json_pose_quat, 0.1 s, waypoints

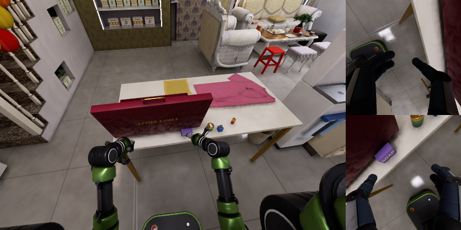R 514 -193 132, 51 -10 -85, -51 -84 -21, 116, tips 0 -67 145, 12 66 147, -12 66 147. L 445 190 173, 17 0 -99, 89 -42 15, 37, tips 0 28 145, 12 -26 147, -12 -27 146. Base. Head -6 49. Camera 110 -8 847, 66 -7 -75, -10 -100 0
{"right": {"position": [0.514, -0.193, 0.132], "rotation": [0.029, -0.920, 0.284, -0.268], "gripper": 0.116, "thumb": [0.000, -0.067, 0.145], "index": [0.012, 0.066, 0.147], "middle": [-0.012, 0.066, 0.147]}, "left": {"position": [0.445, 0.190, 0.173], "rotation": [0.044, 0.840, 0.536, 0.073], "gripper": 0.037, "thumb": [0.000, 0.028, 0.145], "index": [0.012, -0.026, 0.147], "middle": [-0.012, -0.027, 0.146]}, "base": [0.000, 0.000, 0.000], "head": [-0.099, 0.851]}

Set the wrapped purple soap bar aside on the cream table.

{"right": {"position": [0.521, -0.183, 0.123], "rotation": [0.023, -0.922, 0.234, -0.308], "index": [0.012, 0.066, 0.146], "middle": [-0.012, 0.066, 0.146]}, "left": {"rotation": [0.046, 0.839, 0.538, 0.075], "gripper": 0.038}, "base": [0.000, 0.001, 0.000]}
